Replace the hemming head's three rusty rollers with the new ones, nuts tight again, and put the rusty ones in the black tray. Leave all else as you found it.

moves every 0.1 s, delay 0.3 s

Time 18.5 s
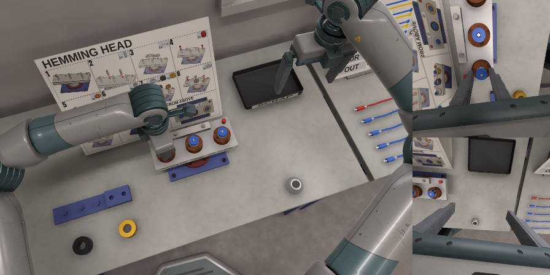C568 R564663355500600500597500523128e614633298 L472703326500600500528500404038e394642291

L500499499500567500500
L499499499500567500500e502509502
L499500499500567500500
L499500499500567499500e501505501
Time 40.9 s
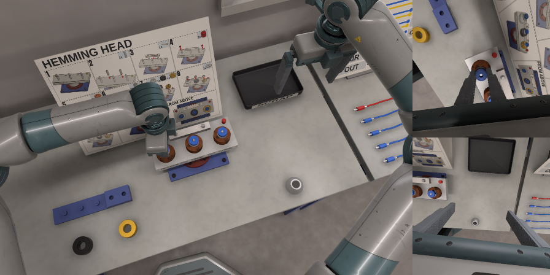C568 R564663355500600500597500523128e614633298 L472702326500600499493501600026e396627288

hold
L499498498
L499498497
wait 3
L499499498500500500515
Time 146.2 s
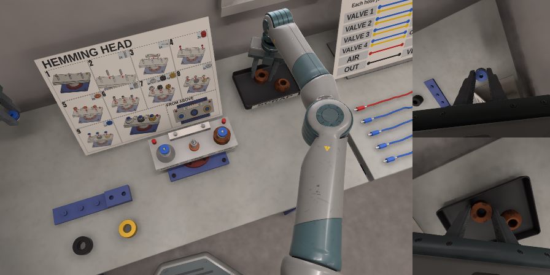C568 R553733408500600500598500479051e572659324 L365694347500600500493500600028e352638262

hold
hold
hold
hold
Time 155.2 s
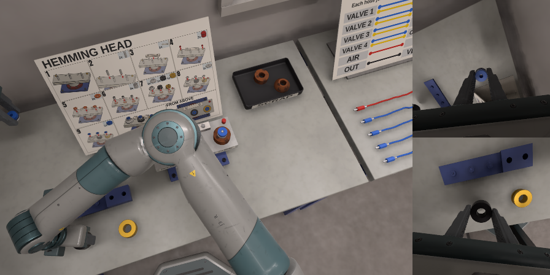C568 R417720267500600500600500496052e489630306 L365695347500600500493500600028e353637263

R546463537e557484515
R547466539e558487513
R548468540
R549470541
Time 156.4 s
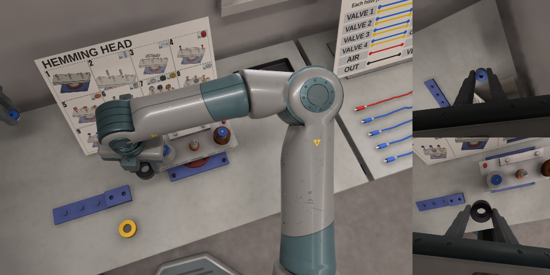C568 R467684310500600499600500496052e555617318 L365695347500600500493500600028e352637262

R547519538e539523500
R535533528e528527502
R522540517e517527504
R510538508e506524506
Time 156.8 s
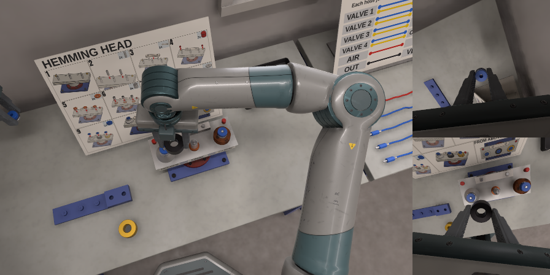C568 R483684324499600500600501496052e569620317 L365694347500600500493500600028e352637262

R504529502e502517505
R501516499
hold
R500500499
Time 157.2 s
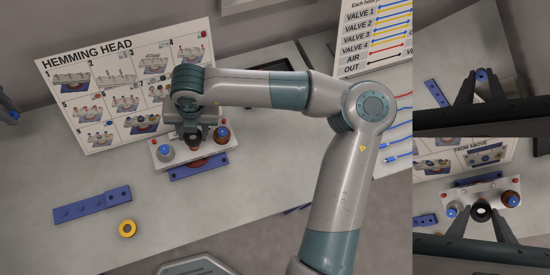C568 R493698333500600500600500496052e577631318 L365694347500600500493500600028e352637262

hold
hold
hold
hold
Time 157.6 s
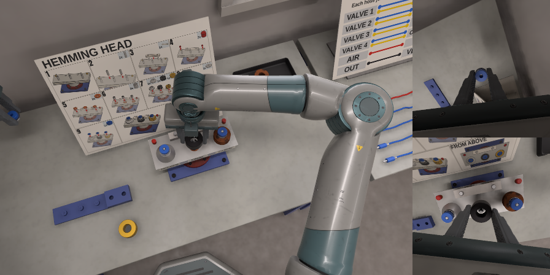C568 R493702333500600500600500496052e577632318 L365694347500600500493500600028e352637262

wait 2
R500498498
R500499498
R500501498
R500503498
R501504498
R501505498
R501505499
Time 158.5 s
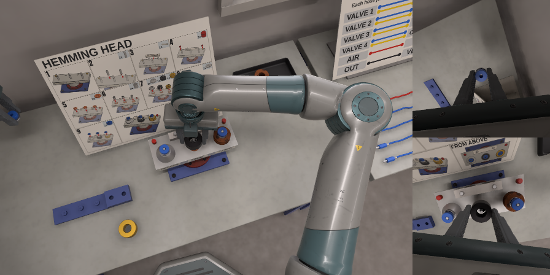C568 R493702332500600500600500496052e577632318 L365695347500600500493500600028e352637262

R500505499
R500505499
R501505499
R501505498
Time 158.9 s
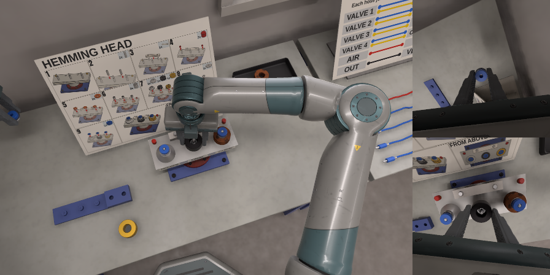C568 R493705332500600500600500496052e577633319 L365695347500600500493500600028e352637262

R501505499
R500505499
R500505499
R500504498
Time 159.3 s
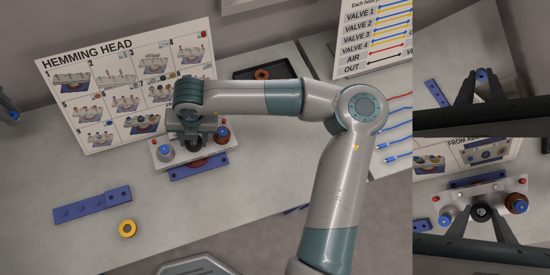C568 R493707332500600500600500496052e577635319 L365695347500600500493500600028e352637262

hold
hold
R501499499500500500514 L502499498
R501500499 L509498498
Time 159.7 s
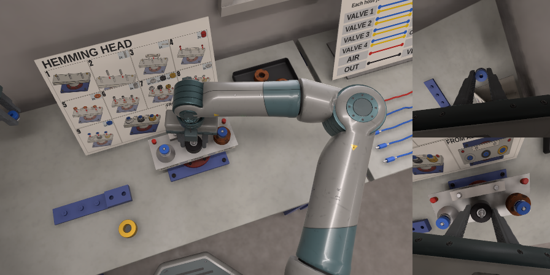C568 R493709332500600500600500496052e577636320 L365695347500600500493500600028e352637262

R501499499 L518498497
R501491499 L533497495
R501482499 L546497494500501500500
R501471499 L557497493e512495511
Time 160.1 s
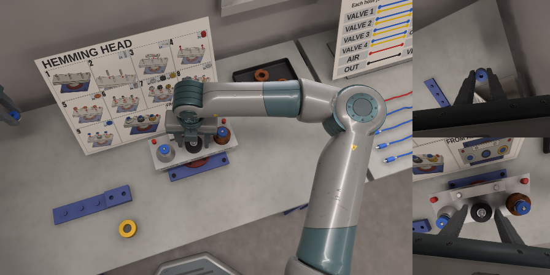C568 R493709332500600500600500496066e577636320 L366695347500600500493500600028e352637262

R503467499 L562497492e515495514
R512469501 L565497491499501500500e518494515
R524478503499500500500 L565497491e520495517
R541485505 L566498491500502499500e523495520
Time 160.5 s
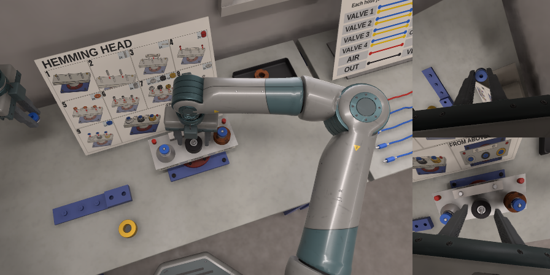C568 R493703332500600500600500496066e577634319 L383694345500600501494499600028e354636264

R554490506 L565498492e524495519
R562493507e551506478 L565498492
R564495507e551507475 L565497491500501500500
R565496507 L565498491
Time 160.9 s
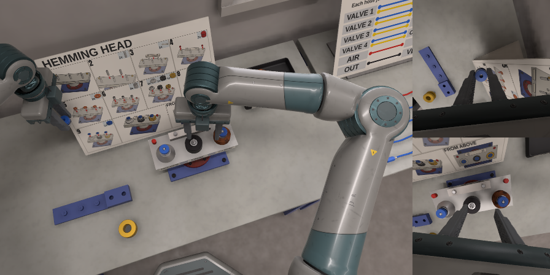C568 R505695334500600499600500496066e588631314 L409694342500600500495500600028e362632270

R565498508 L564499491500502499500
R564498508 L564499492
R564499508e541514471 L563499492
R564499507e537513471 L563499491500501500500
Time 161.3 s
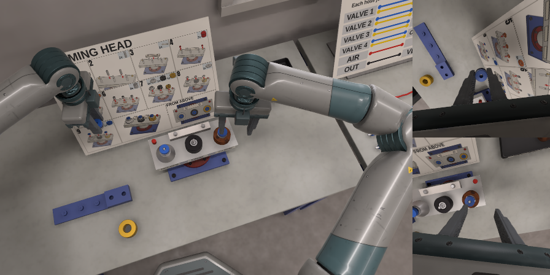C568 R525694337499600499600501496066e602633307 L429693340499600500496500600028e370630276

R564499507e535513470 L563500491500501500500
R564499507e531513471 L564500491
R563500507e528513472 L563501492500501499500
R560500507e524512474 L563502492
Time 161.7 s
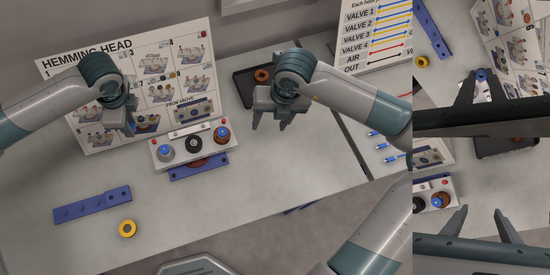C568 R549693340499600499600501496066e618638296 L452693337500600500498500600028e383629283

R555500506 L562503492500502499500
R544500505 L558505491e550501512
R531500503 L551506492
R517499501501500499500 L536509494
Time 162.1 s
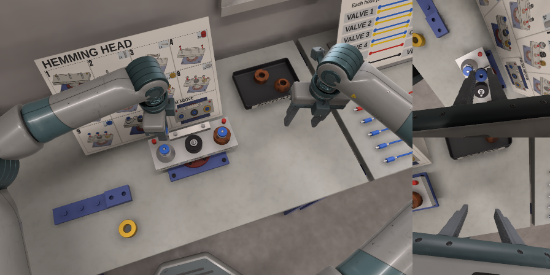C568 R571694343499600499600501496066e629643285 L475694335500600500499500600028e400628289

L521511496
L508509498
hold
hold
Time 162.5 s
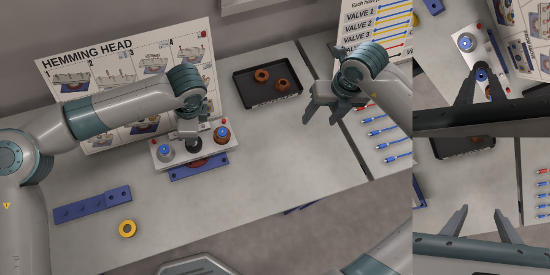C568 R582694344499600499600501496066e634645279 L492697332500600500500500600028e416628293

hold
hold
hold
L498498498
R498498499 L497498498
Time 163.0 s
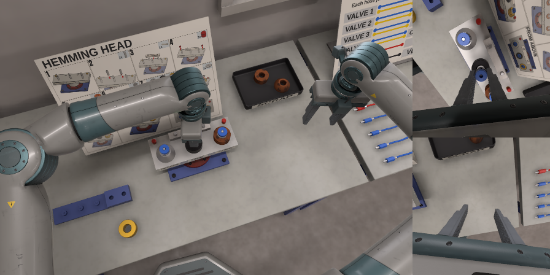C568 R582694344500600500600500496066e634645279 L494699332500600500500500600028e417630293

hold
hold
hold
hold
L500500499
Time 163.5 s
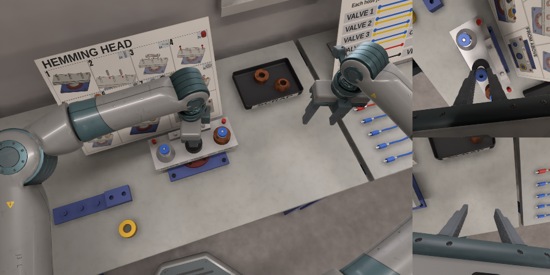C568 R582694344500600500600500496066e634645279 L493699332500600500500500600028e417629293

L500501498501500501500
L499503498
L499504498
R499499498 L499506499
L499506499
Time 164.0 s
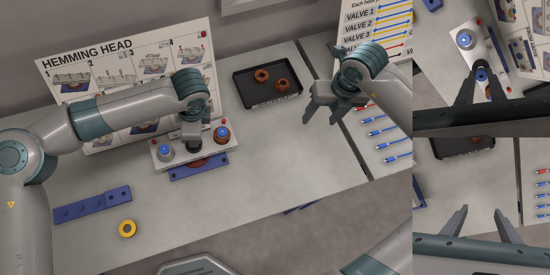C568 R582694344500600500600500496066e634645279 L493699332500600500500500600028e417630293

L499506499
L499506499
L499506499
L499506499
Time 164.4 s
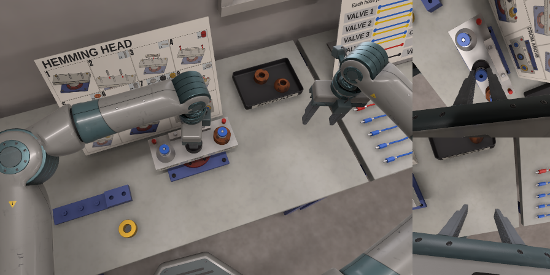C568 R582694344500600500600500496066e634645279 L493701332499600500500500600028e417631294

L499506499
L499506498
hold
hold
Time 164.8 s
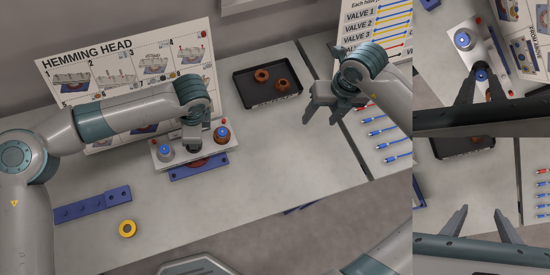C568 R582694344500600500600500496066e634645279 L493704332499600500500500600028e417632294

hold
L499501499500500500514
L499501499500500500510
hold
L500499499
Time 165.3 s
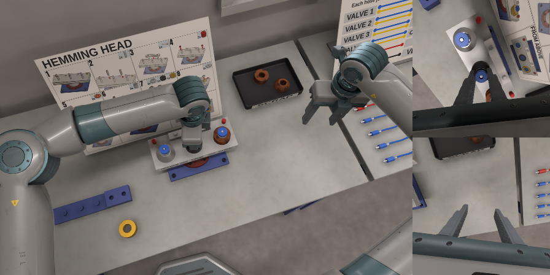C568 R582694344500600500600500496066e634645279 L493705332500600501500499600028e417633294

L500497499
L500493498
L499490498499500499500
L499491498
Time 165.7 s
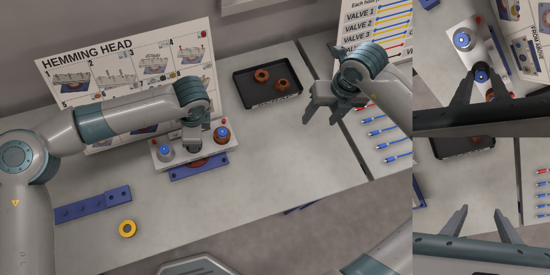C568 R582694344500600500600500496066e634645279 L493706332500600500500500600038e417633294

hold
hold
hold
L499498499500500500485
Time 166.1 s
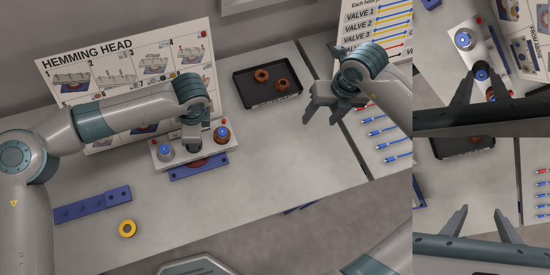C568 R582694344500600500600500496066e634645279 L493703332500600499500501600038e416632294

hold
hold
L499499499501501500494
L499499499501504500500
L499499499500511500500
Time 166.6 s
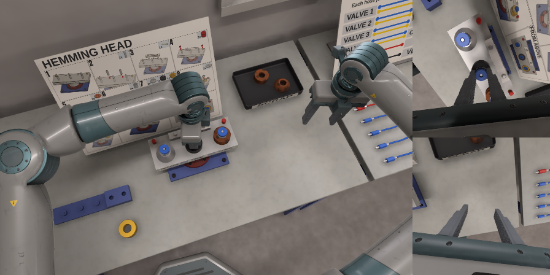C568 R582694344500600500600500496066e634645279 L493703332500600499500501600027e417632294

L499500499500524500500
L499500499500541500500e502507502
L499500499500554500500
L499500499500561500500
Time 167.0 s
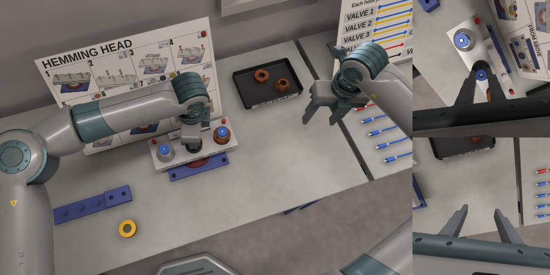C568 R582694344500600500600500496066e634645279 L493703332500600499505501600026e416633294

L499500499500563500500
L499500498500564499500e501511503
L499500498500564499500
L499500498500563500500
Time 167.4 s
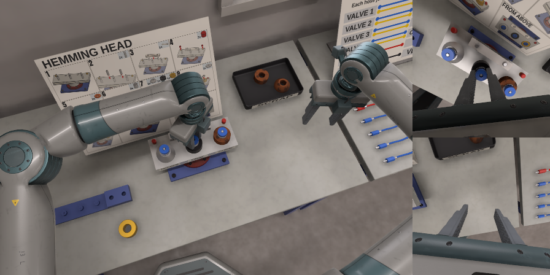C568 R582694344500600500600500496066e634645279 L493703332500600500567500574026e416637295

L499500498500563500500
L499500498500563500500e502509502
L499500498500564499500
L499500498500564499500
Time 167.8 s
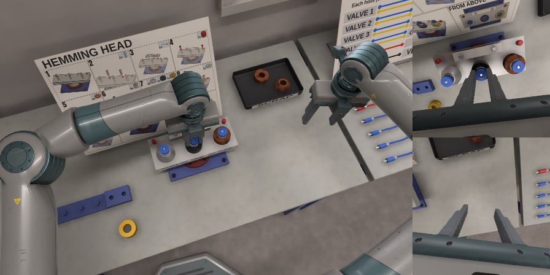C568 R582694344500600500600500496066e634645279 L493703332500600500599500514026e416639296

L499500498500564500500
L499500498500564500500e504506502
L499500498500564500500
L499500498500563500500
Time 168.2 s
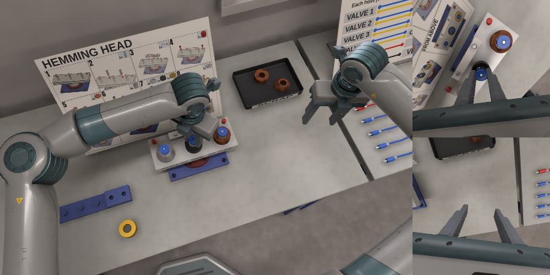C568 R582694344500600500600500496066e634645279 L493703332500600500580500440026e416642296

L499500498499563500500
L499500498499563500500e503506501
L499500498500564500500
L499500498500564500500
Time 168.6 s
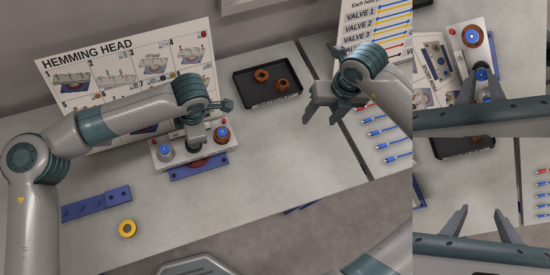C568 R582694344500600500600500496066e634645279 L493703332500600500514500401026e416644297

L499500498499564500500
L499500498499563500500
L499500498499563499500e502505501
L499500498500564500500
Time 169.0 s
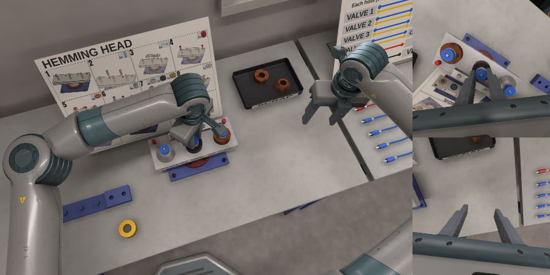C568 R582694344500600500600500496066e634645279 L493703332500600500440500420026e416646297

L499500498500564500500
L499500498500564500500
L499500498499563500500e504504501
L499500498499563500500
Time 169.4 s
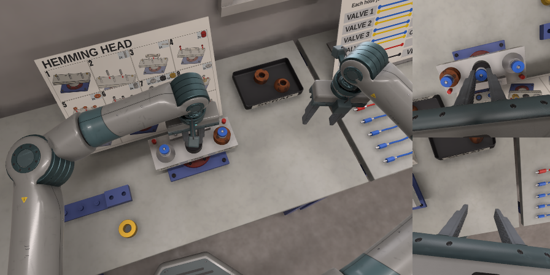C568 R582694344500600500600500497066e634645279 L493703332500600500401500486026e416648297

L499500498500554499500
L499500498500533499500
L499500498500514500500
hold
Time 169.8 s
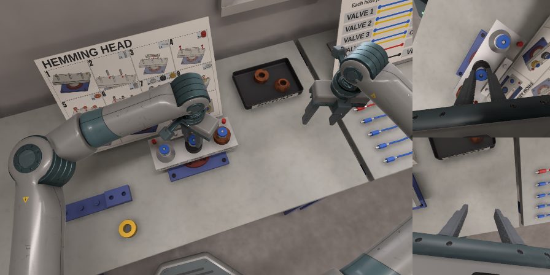C568 R582694344500600500600500496066e634645279 L493703332500600500420500561026e417649297

hold
hold
L499499499500500500500
hold
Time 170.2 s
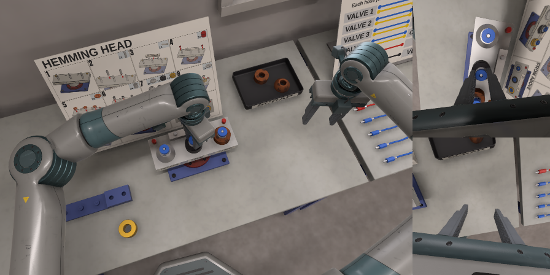C568 R582694344500600500600500496066e634645279 L493703332500600500442500581026e416650297

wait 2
L499499498500492500514
L499500498500481500512
L499500498500463500500
L500499499500447500500
L500499499500437500500e503496500
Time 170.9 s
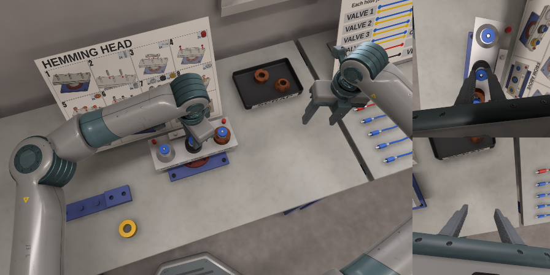C568 R582694344500600500600500496066e634645279 L493703332500600500438500578040e416650298

L500499499500434500500
L499499499500433500500
L499499499500433500500
L499499499500433500500e502496500
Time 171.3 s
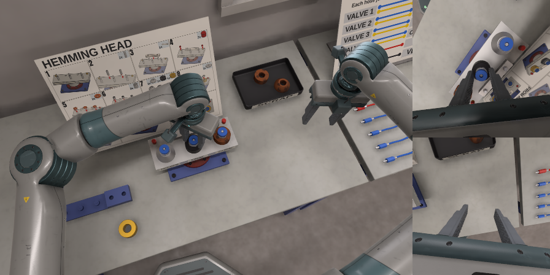C568 R582694344500600500600500496066e634645279 L493703332500600500403500525038e417649297

L499499498500433500500
L499498498500433500500
L499498498500433500500e502496500
L499499499500433501500
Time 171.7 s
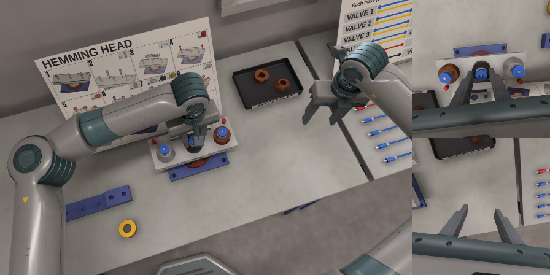C568 R582694344500600500600500496066e634645279 L493703332500600500416500446038e416648297

L499499499500432501500
L500499499500432500500e501494499
L500498499500433500500
L499499498500433500500
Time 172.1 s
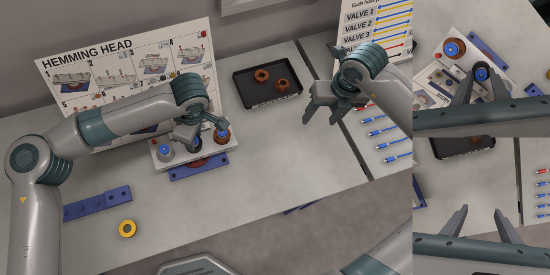C568 R582694344500600500600500496066e634645279 L493703332500600500473500404038e416647297

L499499498500433500500
L499499498500433500500e501493499
L499498499500433500500
L499498499500433500500
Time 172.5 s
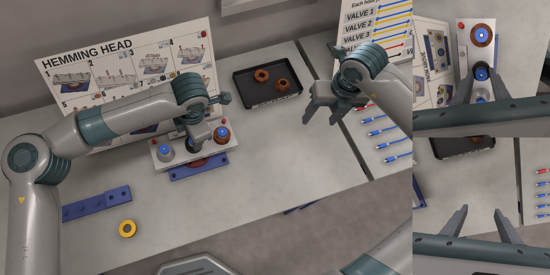C568 R582694344500600500600500496066e634645279 L493703332500600500554500416038e416644297

L499499499500433500500e503492499
L499499499500433500500
L499499499500433500500
L500499498500432500500
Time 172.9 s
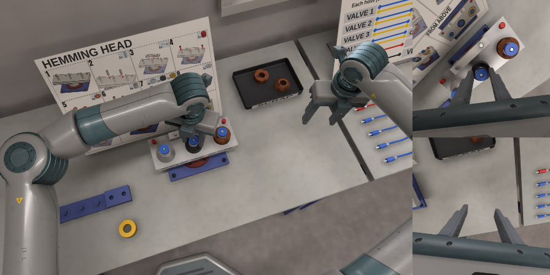C568 R582694344500600500600500496066e634645279 L493703332500600500598500483038e416642296

L500499498500435500500e504492499
L499499498500450500500
L499499499500472500484
L499499499500507500500
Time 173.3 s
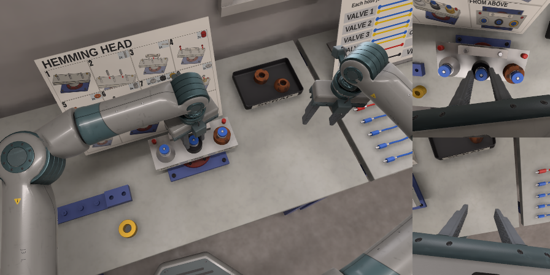C568 R582694344500600500600500496066e634645279 L493703332500600500572500569038e416638296

L499499499500538500500
L499499499500558499500e501508502
L499499499500564499494
L499499499500565500500
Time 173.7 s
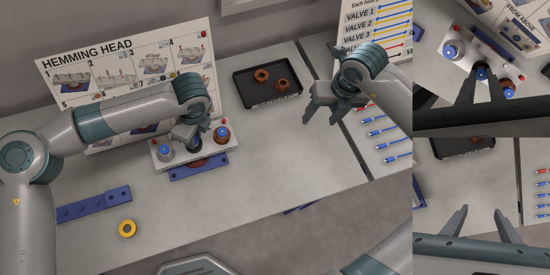C568 R582694344500600500600500496066e634645279 L493703332500600499549501587027e416637295

L499499499501565500500
L499499499500566499500
L499499499500566499500e502508502
L499499499500566499500
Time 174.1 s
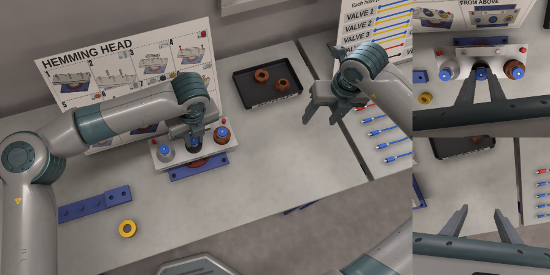C568 R582694344500600500600500496066e634645279 L493703332500600499595500532026e416640296

L499499499500565499500
L499499499500565499500
L500499499500565499500e501508501
L500499499500566499500
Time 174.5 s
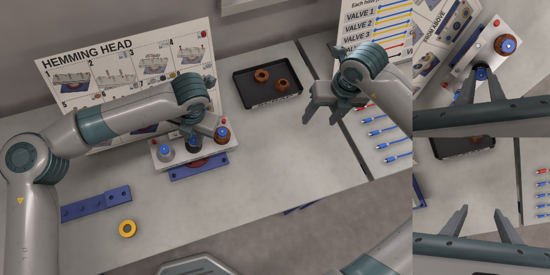C568 R582694344500600500600500496066e634645279 L493703332500600500588500453026e416643296

L500499499500566500500
L500499498500565500500e503505501
L500499498500565500500
L500499498500565499500
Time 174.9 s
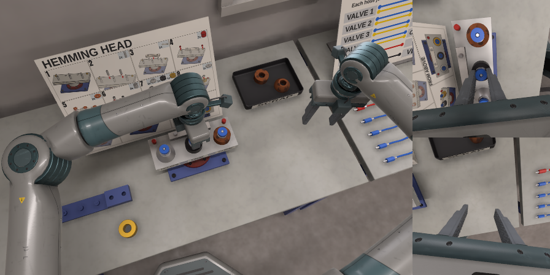C568 R582694344500600500600500496066e634645279 L493703332500600500527500404026e416645297

L499499498500566499500
L499499498500566500500e503504501
L499499498500566500500
L499499498500565500500
